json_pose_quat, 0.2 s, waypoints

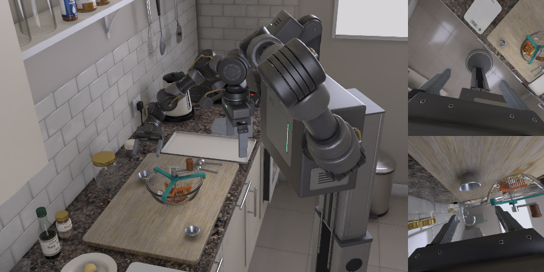R 519 -448 128, 30 85 -43, -94 34 0, 84. L 303 138 464, 0 0 -100, 0 -100 0, 110. Base. Camera 578 1158 1063, -16 -86 -48, -98 21 -5
{"right": {"position": [0.519, -0.448, 0.128], "rotation": [0.437, -0.487, 0.690, 0.308], "gripper": 0.084}, "left": {"position": [0.303, 0.138, 0.464], "rotation": [0.001, 1.000, 0.001, 0.000], "gripper": 0.110}, "base": [0.000, 0.000, 0.000]}

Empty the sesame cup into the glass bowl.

{"right": {"position": [0.519, -0.456, 0.093], "rotation": [0.467, -0.473, 0.671, 0.330]}, "left": {"position": [0.302, 0.138, 0.464]}}
